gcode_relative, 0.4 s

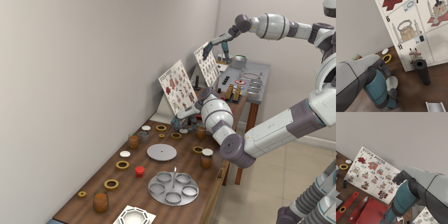R 619 -545 338, 0 0 -100, 100 0 0, 119, tips 21 -14 152, 30 130 154, 6 130 155. L 685 -194 6, -1 0 -100, -93 -38 1, 26, tips 24 -26 135, 25 -90 136, 8 -54 92. Base. Camera 307 1305 862, 27 -86 -43, -94 -33 7

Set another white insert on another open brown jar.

T2 G91 G1 X0.0 Y0.0 Z2.0 A0.0 B0.0 C0.0 S8.5
T2 M100 (thumb) 1.0 -3.7 0.1
T2 M100 (index) 1.0 3.8 -0.5
T2 M100 (middle) 0.0 0.7 -5.3
